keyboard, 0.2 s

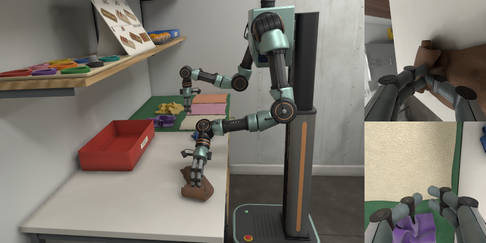R 1 526 1742, 0 100 0, -17 0 -99, 8, tips 0 -13 145, 12 12 147, -12 11 146. L 10 590 988, -23 64 -73, 19 77 61, 0, tips 0 8 145, 12 -5 147, -12 -5 147. Base. Camera 630, -2 32 95, 100 7 0

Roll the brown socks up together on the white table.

R> x1 L> d1 f1 w3
